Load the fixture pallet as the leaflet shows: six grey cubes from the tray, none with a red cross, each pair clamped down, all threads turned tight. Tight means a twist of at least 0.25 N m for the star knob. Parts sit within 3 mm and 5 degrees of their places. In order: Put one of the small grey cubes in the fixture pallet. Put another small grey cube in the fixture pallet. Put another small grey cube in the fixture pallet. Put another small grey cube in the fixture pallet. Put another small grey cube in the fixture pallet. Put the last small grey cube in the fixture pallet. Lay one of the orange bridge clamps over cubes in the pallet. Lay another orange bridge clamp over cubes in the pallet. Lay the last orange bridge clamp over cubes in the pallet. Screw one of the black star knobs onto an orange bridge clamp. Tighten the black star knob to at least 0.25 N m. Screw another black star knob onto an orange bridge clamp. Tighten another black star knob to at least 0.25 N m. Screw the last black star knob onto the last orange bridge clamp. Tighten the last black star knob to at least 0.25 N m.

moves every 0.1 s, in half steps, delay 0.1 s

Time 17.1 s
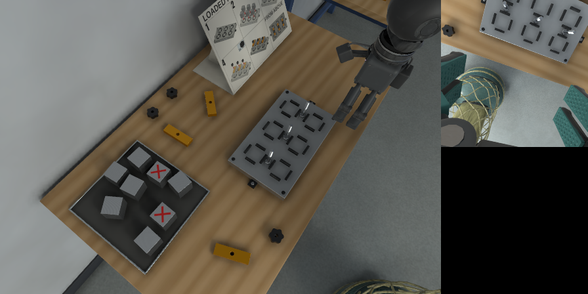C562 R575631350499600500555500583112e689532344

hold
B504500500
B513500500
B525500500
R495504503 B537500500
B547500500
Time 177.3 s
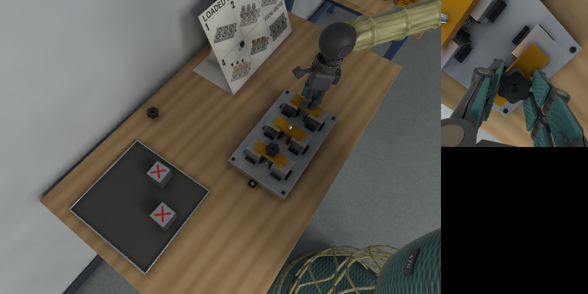C562 R575690397500600499538501593037e692624426

R497498499502600499500
R497498499502600499500e501502502
R497498499502602499500
R497498499502600499500
R497498499502600499500
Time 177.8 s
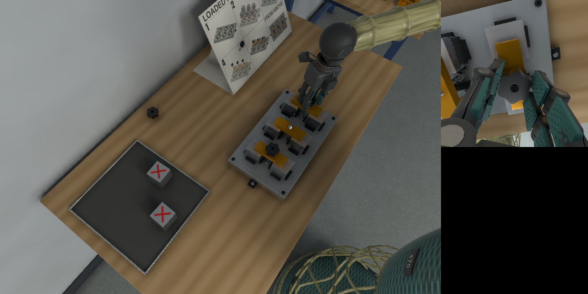C562 R575690397499600499597501523037e692624425

R497498499502600499500e494502501
R499498498502600499500
R499498498500602500500
R499498498500590500500
R499498498500550500500
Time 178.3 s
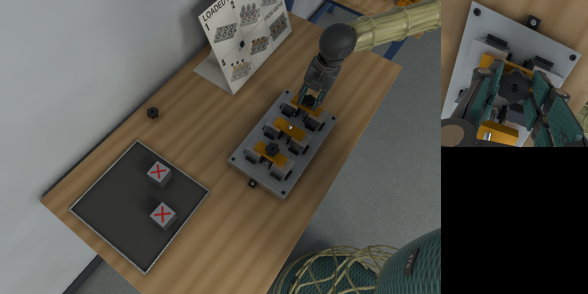C562 R575690397500600500576501435037e692624426

hold
R499498498500502500500
hold
hold
R499498498500498500513
R499498498500492500500
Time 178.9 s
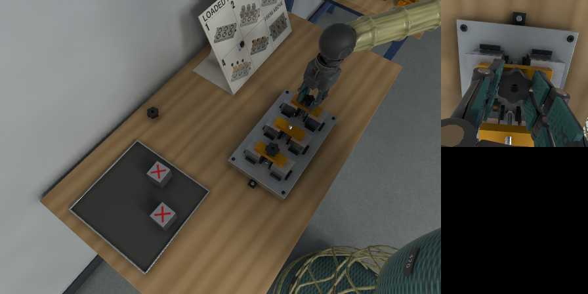C562 R575690397500600500566500425037e692624426

R500498500500458500500e497504499
R500500500500420500500
R500500500500402500500
R499500498500400500500e496504500
R499500498500400500500
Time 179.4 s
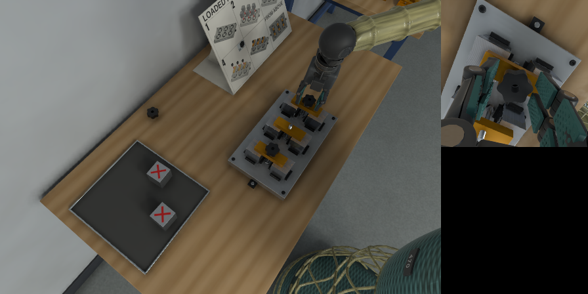C562 R575690397499600500597501476050e692624426

R502500499500400500500
R500498500500400500500
R499498498502400499500e498504501
R499500498502400499500
R499500498500398500500
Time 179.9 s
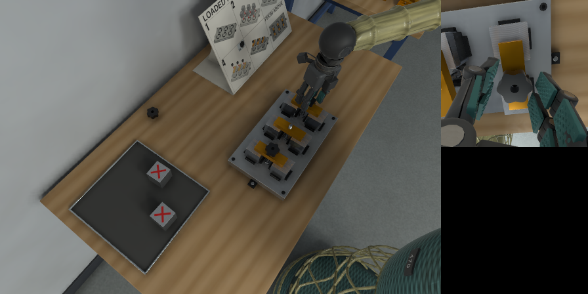C562 R575690397500600500577500564050e692625426

R499498498500400500500
R501500497500400500500e500506500
R500500500500400500500
R500500500500400500500
R500498500500400500500
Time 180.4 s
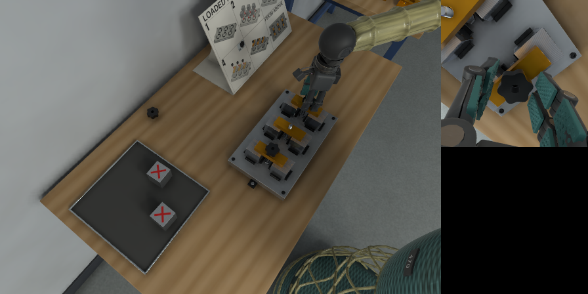C562 R575690397500600500492500600050e692625426

R499498498500400500500
R499498498500400500500e496504500
R500500500500400500500
R500500500500398500500
R499498498500398500500
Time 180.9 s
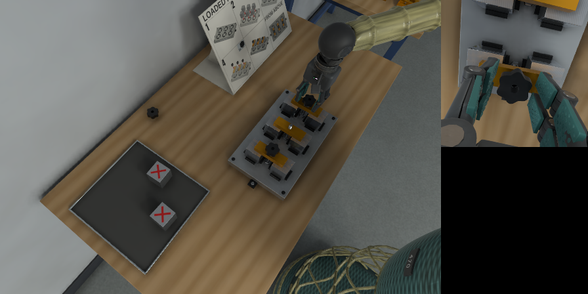C562 R575690397500600499415500552050e692624426

R499498498500400500500e496504500
R502500499500400500500
R502500499500400500500
R499498498500400500500
R499498498500400500500e500502500
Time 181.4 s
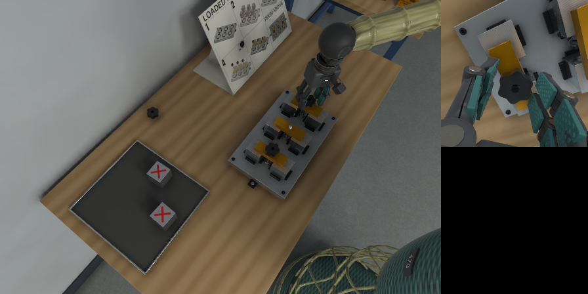C562 R575690397500600500408500461050e691624426

R499500498500400500500
R500500500500410500500
R500498500500428500475
R499500498500454500500e503506501
hold
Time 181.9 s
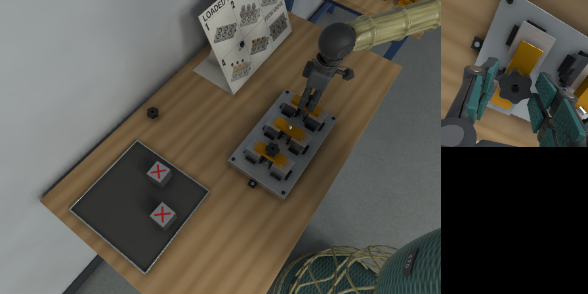C562 R575690397500600500464500407036e692625426

R500500500500520500500
R500500500500556500500
R500500500500582500500
R500500500500596500500
R500500500500600500500e500506500
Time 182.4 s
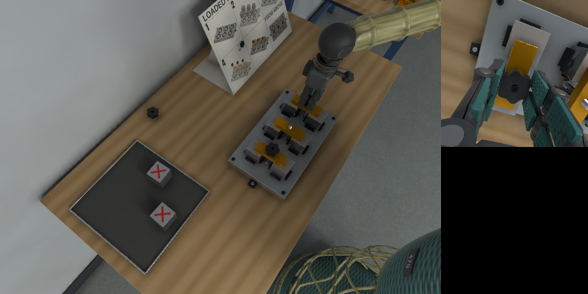C562 R575690397500600500429500429035e692624426

R500500500500600500500
R500500500500600500500
R500500500502600499500
R500500500502600499500
R500500500500600500500e502502499
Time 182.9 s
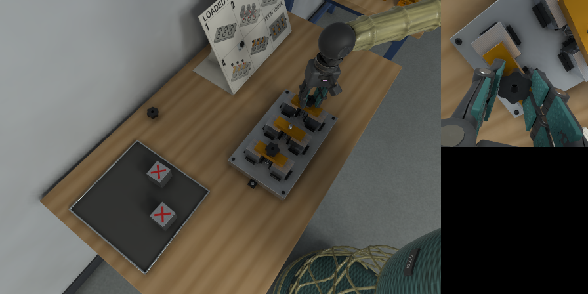C562 R575690397500600500401500515035e692624426

R500500500500602500500
R500500500502602499500
R500500500502600499500e498502501
R500500500500600500500
R500500500500600500500
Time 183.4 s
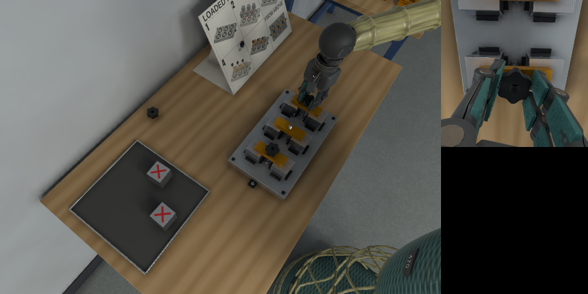C562 R575690397500600499455500589035e692625425

R500500500502602499500
R500500500502602499500e498504501
R500500500500600500500
R500500500500600500500
R500500500500600500500
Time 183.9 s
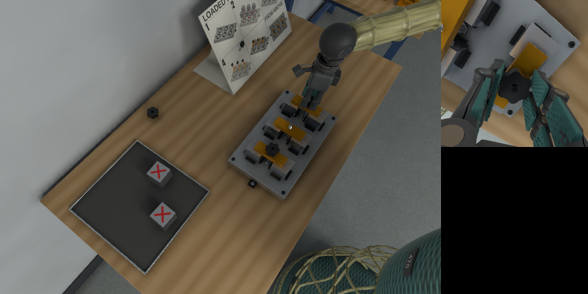C562 R575690397499600500547501588035e692624425

R500500500500600500500e500502500
R500500500500600500500
R500500500500592500500
R500500500500580500500
R500500500500568500500e500502500
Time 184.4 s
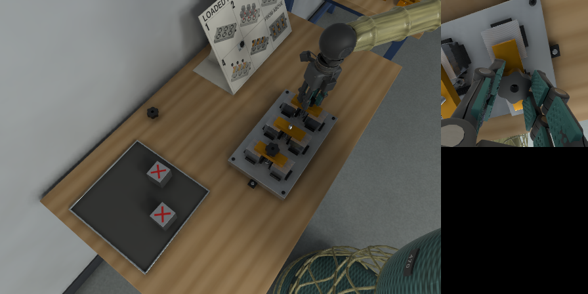C562 R575690397499600500598501518035e692624425

R500500500500558500500
R500500500500548500500
R500500500500540500500
R500500500500532500500
R500500500500524500500
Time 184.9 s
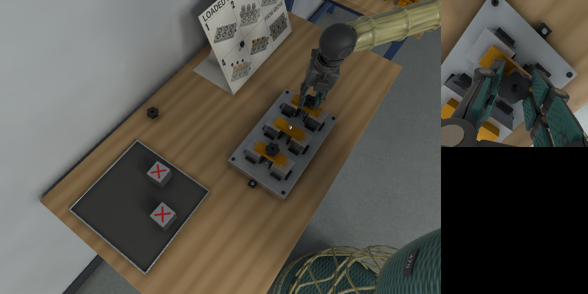C562 R575690397499600500596501473035e692624425

R500500500500516500500
hold
hold
R500500500502504499521
hold
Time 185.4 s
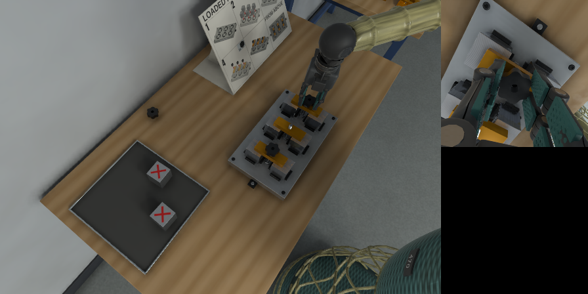C562 R575690397499600500594501465035e692624425

R500500500500502500500
hold
R499498498
R499484498
R496466497499498498500
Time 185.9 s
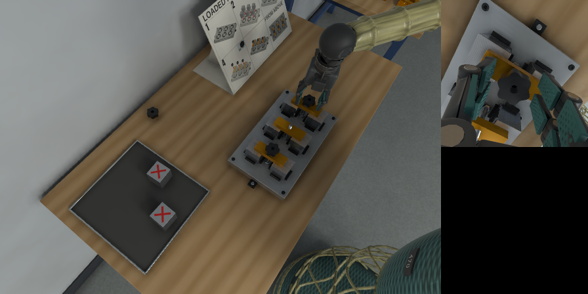C562 R575690397500600500593500464056e692624425

R468460499499482498500e466492509
R430466501500462500500
R402484502502448499500
R386498503502438499500
R383510501500434500500e384488512
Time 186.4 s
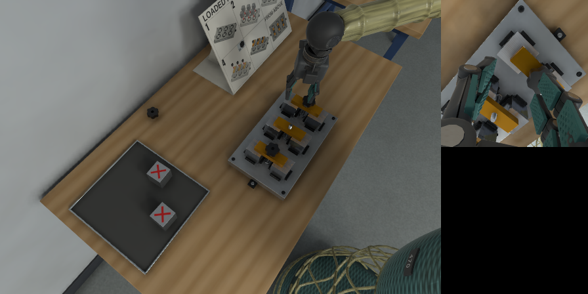C562 R559682398500600500600500494056e672619429

R381518502500434500500e381498506
R382522504501434502500e385498500
R381524502499434503500e386502495
R383524501501434502500e388504489
R382522504501434502500e388508485
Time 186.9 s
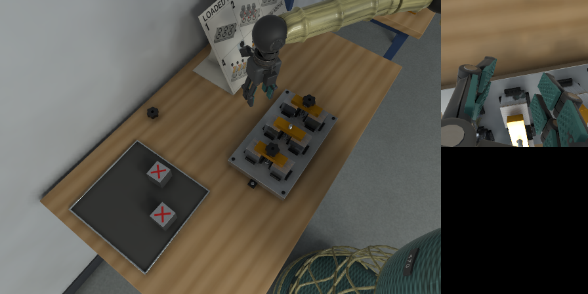C562 R527687398501600499585500553056e640618428

R382524504501434502500e392510480
R382524504501434502500e394510475
R381524502502434504500e391518469
R381522502502436504500e395518465
R382522504501434502500e394522459
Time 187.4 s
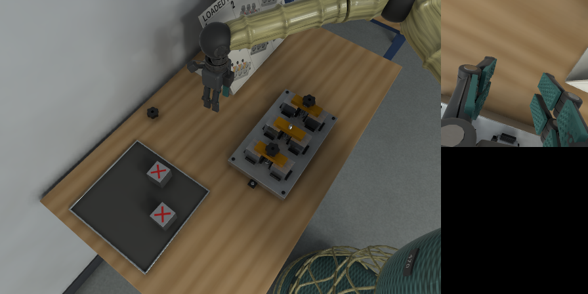C562 R495693399501600500538500593056e609622420

R382522504501434502500e395520451
R382524504502434504500e397524446
R382524504502436504500e395524438
R389520504502438504500e402524434
R400520503502444504500e405528432
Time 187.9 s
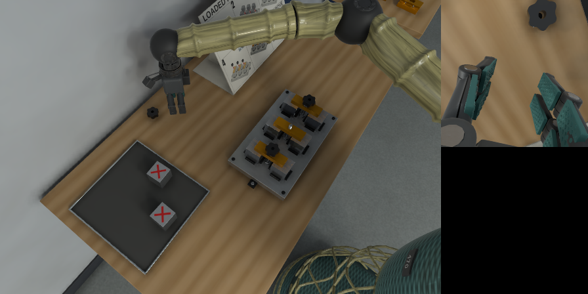C562 R464699400501600499478501598056e580629404

R424516502504458503500
R447508503504470503500
R471506502504482503500
R483502502501492502500
R493502504501496502500
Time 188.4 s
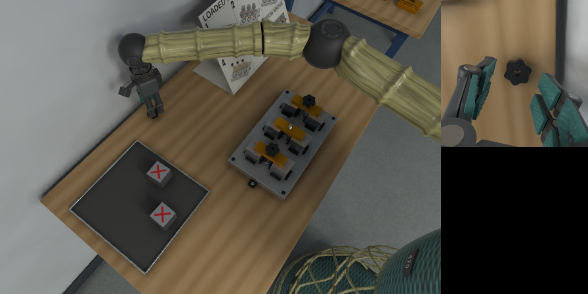C562 R448703400500600500449500586056e567632392

hold
hold
hold
hold
hold
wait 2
